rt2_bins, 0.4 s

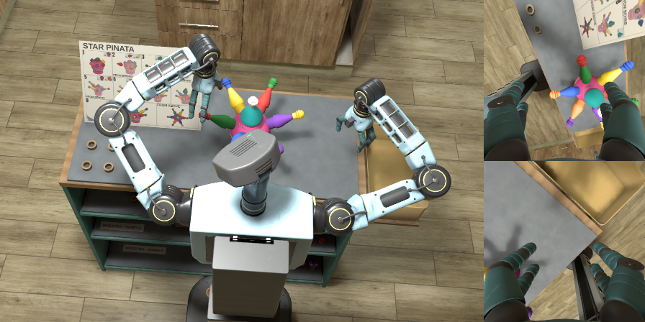R 403 -314 1083, 0 1 -100, -77 -63 -1, 80, tips 19 -48 131, 19 49 131, -19 49 131, -19 -48 131. L 407 155 1212, 1 0 -100, 95 -32 1, 112, tips 18 66 131, 19 -66 131, -19 -66 131, -19 66 131. Base. Camera -635 45 2566, 53 -1 -85, 5 -100 4

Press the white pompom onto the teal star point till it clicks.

0 128 128 128 128 128 128 73 128 128 128 128 128 128 128 128 128 128 128 128 127 132 116 128 128 128 0 128 128 128 128 128 128 128 128 128 128 128 128 128 128 128
